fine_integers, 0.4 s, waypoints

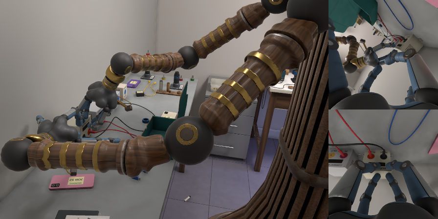R 772 60 927, 49 0 -87, 61 72 35, 29, tips 0 -24 179, 24 0 179, 0 25 179, -26 1 180. L 728 233 986, -9 -97 -24, 12 23 -97, 17, tips 0 19 163, 146 0 157, 0 -18 163, -146 0 158. Base. Camera 329 1040 1465, 13 -90 -42, -98 -17 5
77189,5988,92708,9990,24599,2672,2937,0,-2440,17925,2419,-12,17913,-49,2456,17926,-2602,94,17951,72795,23335,98567,-2383,-24624,19354,1745,0,1855,16274,14592,-24,15725,-36,-1850,16292,-14571,6,15790,0,0,0

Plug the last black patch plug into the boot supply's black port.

76913,6040,90114,10167,24440,2618,2933,0,-2477,17934,2385,-13,17898,-30,2408,17914,-2463,-38,17926,72833,23332,98546,-2375,-24614,19355,1766,0,1893,16275,14595,-24,15721,-37,-1862,16288,-14572,6,15801,-13,0,0
